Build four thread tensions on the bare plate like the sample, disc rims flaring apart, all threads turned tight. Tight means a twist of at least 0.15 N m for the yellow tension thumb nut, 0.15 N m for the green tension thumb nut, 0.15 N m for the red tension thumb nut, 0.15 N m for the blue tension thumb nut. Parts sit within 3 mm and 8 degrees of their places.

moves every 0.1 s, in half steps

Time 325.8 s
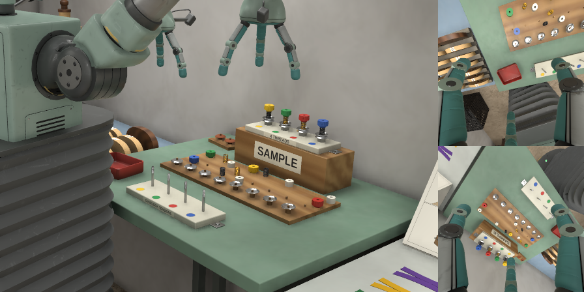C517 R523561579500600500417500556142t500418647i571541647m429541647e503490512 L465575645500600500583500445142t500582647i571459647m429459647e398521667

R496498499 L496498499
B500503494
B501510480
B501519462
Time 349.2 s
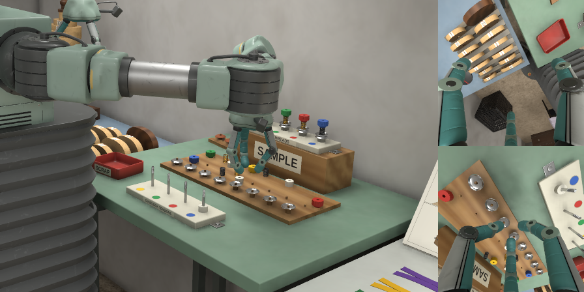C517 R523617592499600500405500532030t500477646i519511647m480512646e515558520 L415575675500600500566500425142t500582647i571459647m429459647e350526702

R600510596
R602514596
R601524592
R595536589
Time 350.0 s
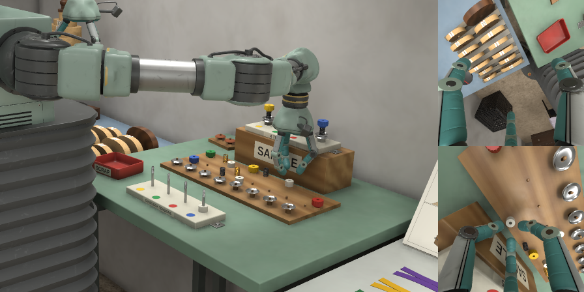C517 R547626615500600500405500532030t500477646i519511647m480512646e514562553 L415575676500600500566500425142t500582647i571459647m429459647e350526702

hold
hold
R498498498
hold
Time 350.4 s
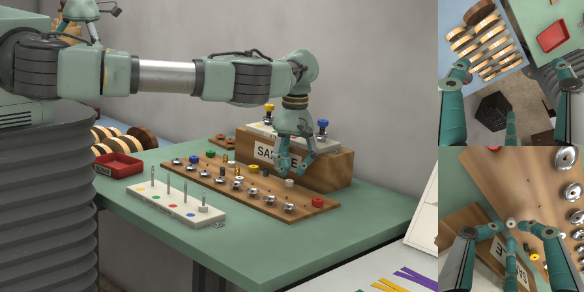C517 R547627615500600500405500532030t500477646i519511647m480512646e514562553 L415575675500600500566500425142t500582647i571459647m429459647e350526702

R498500498
R497516495
R497532493
R497536493
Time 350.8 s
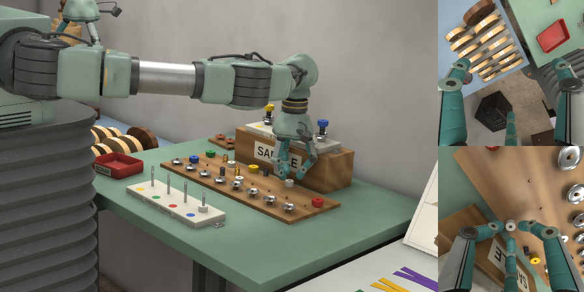C517 R547630615500600500405500532030t500477646i519511647m480512646e514563553 L414575675500600500566500425142t500582647i571459647m429459647e350526702

R499530496
R498518498
hold
hold
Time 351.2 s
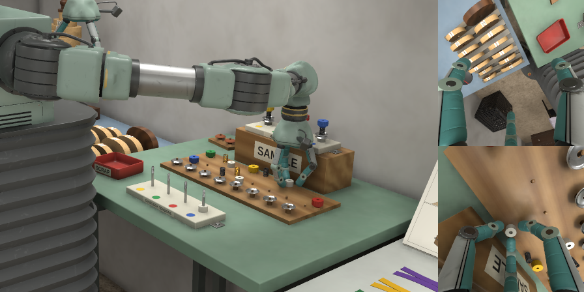C517 R547633615500600500405500532030t500477646i519511647m480512646e514566553 L415575675500600500566500425142t500582647i571459647m429459647e350526702

hold
Rt500504500i495497499m503498500
Rt500505500
Rt500505500i495497499m503498500
Rt500505500i496498500m504498500
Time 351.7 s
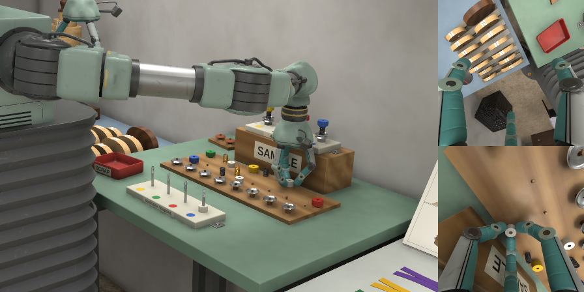C517 R547633615500600500405500532020t500482646i514508646m483510646e514566553 L415575675500600500566500425142t500582647i571459647m429459647e350526702

Rt500505500i497498500
Rt500505500i497498500m504498500
Rt500502499i497498499m503498499
Rt500508496i489494494m510493494
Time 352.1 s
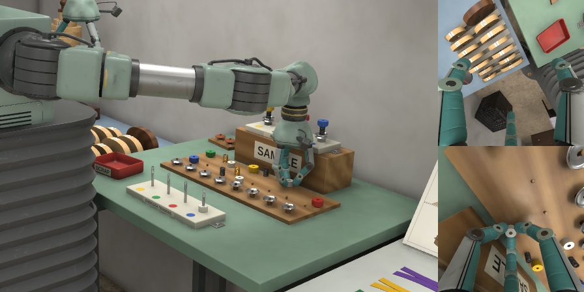C517 R547633615500600500405500532016t500485647i513508647m485509647e514566553 L414575675500600500566500425142t500582647i571459647m429459647e350526702

Rt500513492i482490489m517489489
Rt500515491i481489487m520489487
Ri482490488m519489488
R496490497t500514493
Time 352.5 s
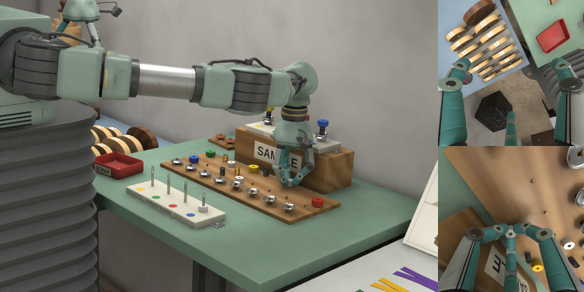C517 R547633615500600500405500532013t500486645i511506645m485508646e514566553 L415575675500600500566500425142t500582647i571459647m429459647e350526702

R496482497
R498468498
R494454497
R476436485
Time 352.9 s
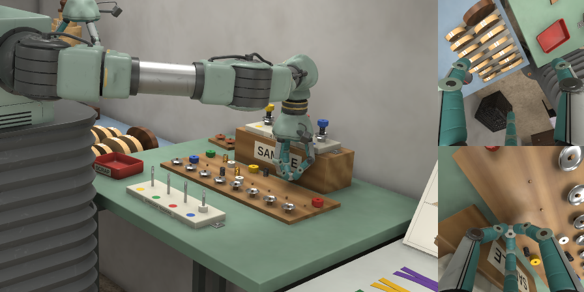C517 R547628615500600500405500532013t500486646i511506645m485508646e514564552 L415575675500600500566500425142t500582647i571459647m429459647e350526702

R452424471
R425426456
R407440444
R394458438
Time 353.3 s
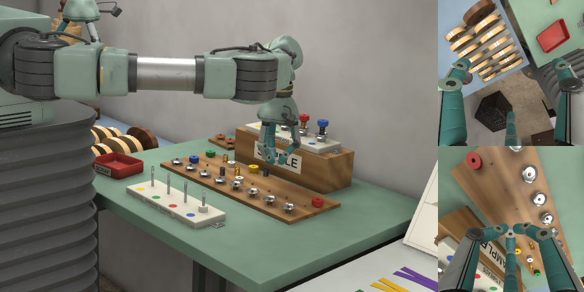C517 R535618608501600500405501532013t500486646i511506645m485508646e516558541 L414575675500600500566500425142t500582647i571459647m429459647e350526702

R390470435
R386478434i483491490m520490488
R384484434
R384490434
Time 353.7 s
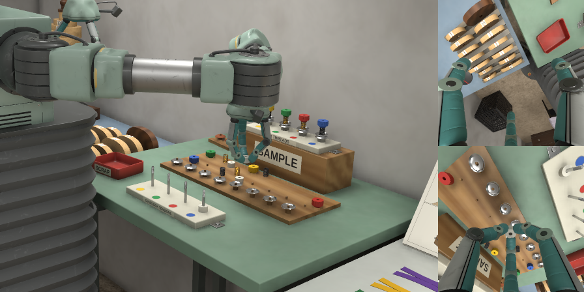C517 R517614597501600500405501532013t500486646i511506645m486508646e516557528 L415575675500600500566500425142t500582647i571459647m429459647e350526702

R384494432
R384498434
R386502434
R388510435e493512462
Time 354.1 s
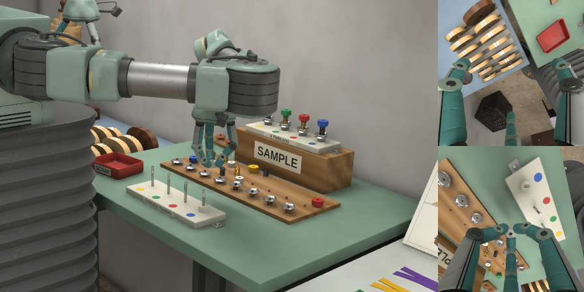C517 R499614586501600500405501532013t500486646i511506646m486508646e515558519 L415575675500600500566500425142t500582647i571459647m429459647e350526702

R396518438e493516472
R425522456e495516483
R458524476e497518493
R483516491e501506496
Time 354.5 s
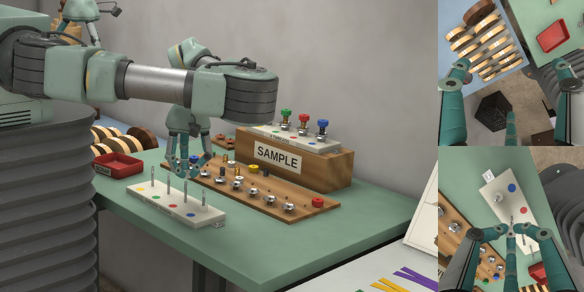C517 R488618579501600500405501532013t500486646i511506646m486508646e514561515 L414575675500600500566500425142t500582647i571459647m429459647e350525702

R494508499500500502500e502504498
hold
R498496500
hold
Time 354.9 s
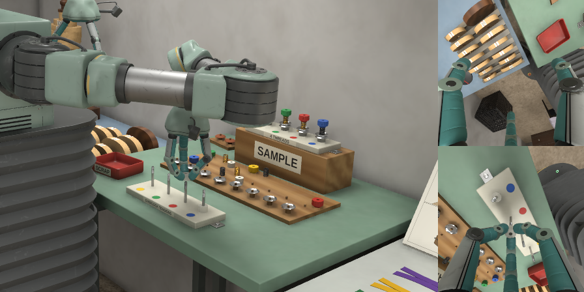C517 R487619579500600500405500532013t500486646i511506646m486508646e514561514 L415575675500600500566500425142t500582647i571459647m429459647e350527702

hold
R499498496
R499498494
R499500494i482492489m520488487
R497502495
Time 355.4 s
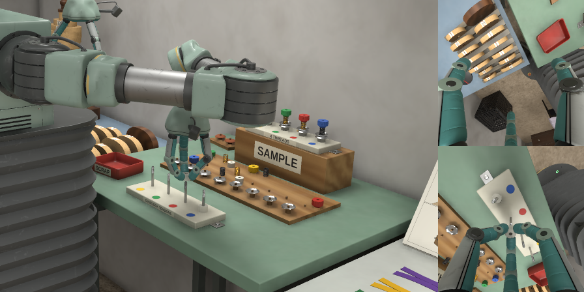C517 R487619579500600500405500532013t500486646i511507646m486508646e514561514 L415575675500600500566500425142t500582647i571459647m429459647e350526702

R496506497
R498510500
R498510500
hold
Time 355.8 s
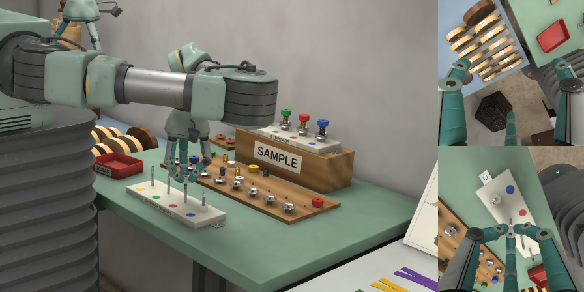C517 R487621579500600500405500532013t500486646i511507645m485508646e514562514 L415575675500600500566500425142t500582647i571459647m429459647e350527702

hold
hold
hold
R497506504491500496500
R499516506483500495500
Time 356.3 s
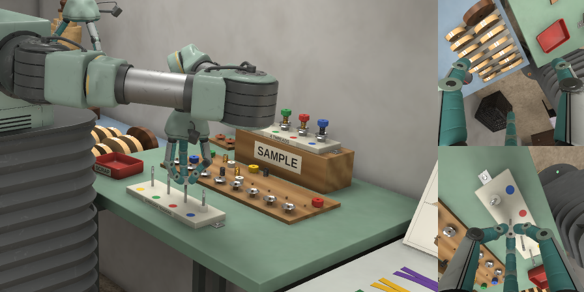C517 R487621579500600499405501532013t500486646i511507645m485508646e514562515 L415575675500600500566500425142t500582647i571459647m429459647e350526702

R499518506482500497500
R499514504488500498500
R498506500
R498504498
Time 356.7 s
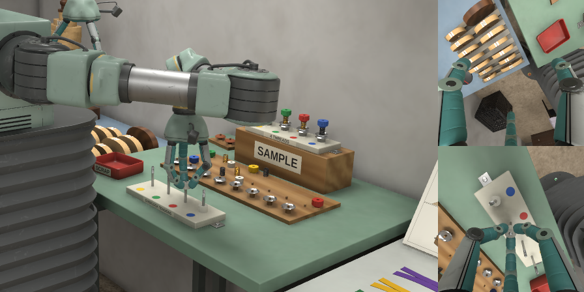C517 R487624579502600491405505532013t500486646i511507645m486508646e515562521 L415575675500600500566500425142t500582647i571459647m429459647e350526702

hold
R498502498t499514493m520490488
hold
R498500500
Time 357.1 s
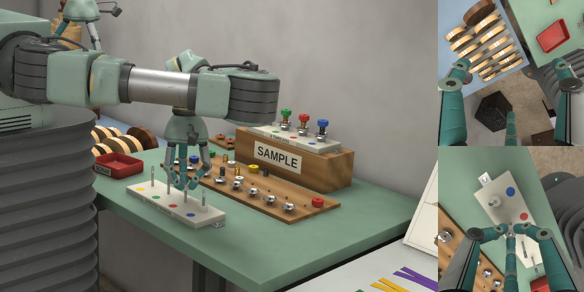C517 R487625579502600491405505532013t500486646i511507645m486508646e515563521 L415575675500600500566500425142t500582647i571459647m429459647e350526702

hold
hold
R499506496510500502500
R499514494520500504500
R499526494520500504500
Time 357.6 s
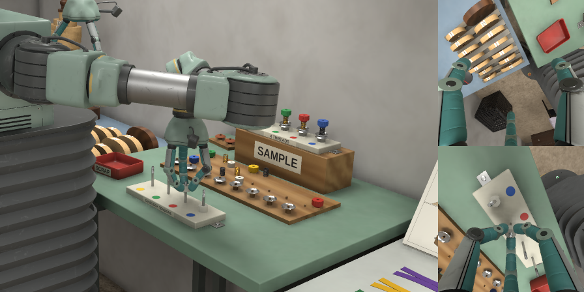C517 R487626579501600495405503532013t500486646i511507645m486508646e514564517 L415575676500600500566500425142t500582647i571459647m429459647e350527702

R499534496
R498532498
R498524500
R498514500
